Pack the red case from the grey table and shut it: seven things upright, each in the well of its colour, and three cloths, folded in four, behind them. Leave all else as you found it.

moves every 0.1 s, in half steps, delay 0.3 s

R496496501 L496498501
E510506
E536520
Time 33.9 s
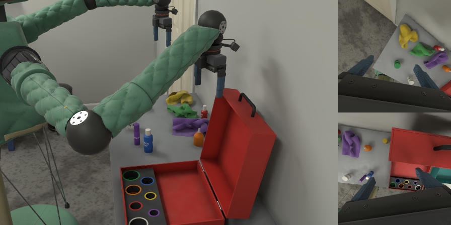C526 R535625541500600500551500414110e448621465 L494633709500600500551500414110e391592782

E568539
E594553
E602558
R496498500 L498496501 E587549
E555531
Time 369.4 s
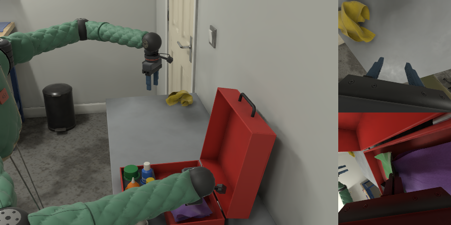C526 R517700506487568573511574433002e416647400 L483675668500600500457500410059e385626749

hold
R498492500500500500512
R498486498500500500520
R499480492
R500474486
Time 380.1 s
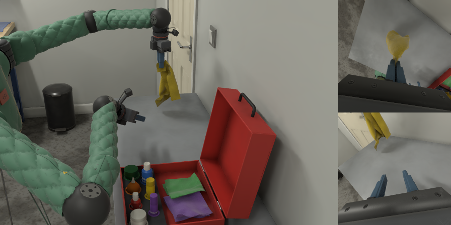C526 R472679599550553568581500441043e449658436 L493644655500600500548500412002e400613739

L487456444498482500500
L487458442498482500500
L488462448500484500500
L488464450500486500500e530476469
L489468458500488500500e523476475
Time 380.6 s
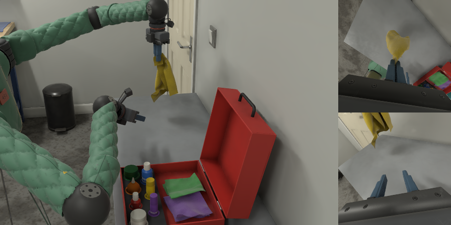C526 R472679599550553568581500441043e449658436 L490632641500600500561500420002e407606732

L490474467500490500500e517470478
L493484479500492500500e508472485
L495488489e503476490
L497494496e505490493
hold
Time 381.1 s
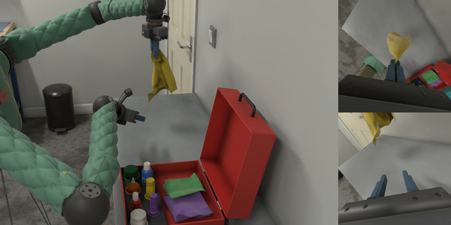C526 R472679599550553569581501441043e449657436 L488625630500600500569500428002e412599726

L498498500
hold
hold
hold
hold
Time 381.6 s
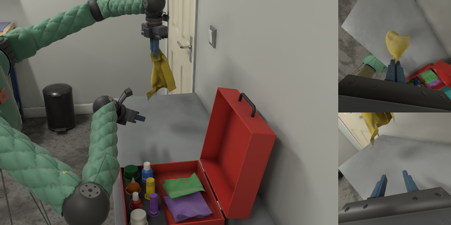C526 R472679599550553568581501441043e449657436 L488624629500600500570500429002e411595726

hold
hold
hold
hold
hold
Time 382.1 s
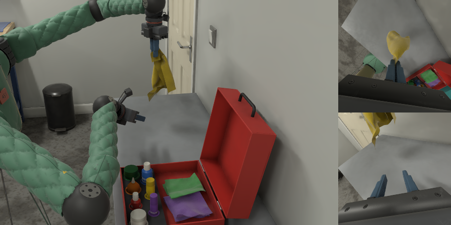C526 R472679599550553569581501441043e449657436 L488624629500600500570500429002e411595726

hold
hold
hold
hold
hold
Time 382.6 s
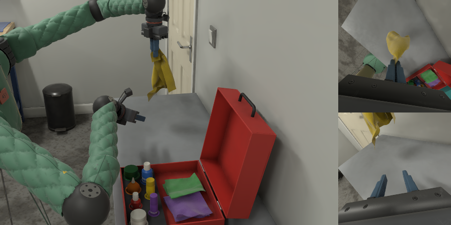C526 R472679599550553569581501441043e449657436 L488624629500600500570500429002e411595726

hold
hold
hold
hold
hold
hold
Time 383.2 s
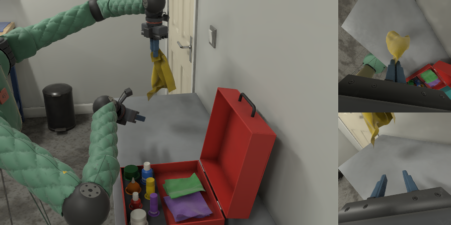C526 R472679599550553569581501441043e449657436 L488624629500600500570500429002e411595726

L498498500500502500500
L498498500500506500500
L498500500500512500500
L496500500500516498500
L496502502500524498500
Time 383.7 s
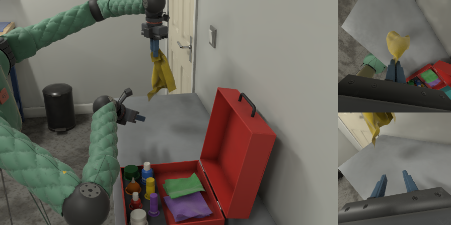C526 R472679599550553569581501441043e449657436 L488624629500600500569500428002e411595726

L496504501500530500500
L498504502500534500500
L498504502500536500500
L498504502500538500500
L498506502500538500500e509512495
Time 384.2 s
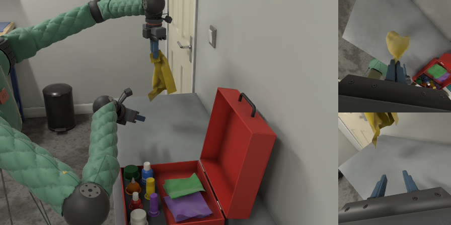C526 R472679599550553569581500441043e449657436 L488625629500600500553500415002e412597726

L498506500500538500500
L496504500500536500500
L496506502500538500500
L498504502500538500500
L498504502500538500500
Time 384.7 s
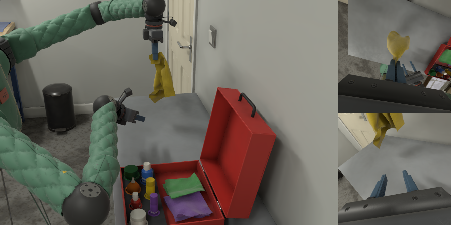C526 R472679599550553569581501441043e449657436 L488627629500600500521500402002e412599727

L498504502500538500500
L498506502500536500500e507508495
L498506502500536500500
L496504502500538498500
L496504501500538498500
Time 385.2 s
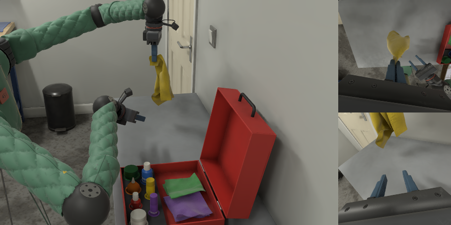C526 R472679599550553568581501441043e449657436 L488629630500600500487500401002e412603727

L498504502500536500500
L498504500500538500500
L498506500500538500500
L496506502500538500500
L496504502500538500500
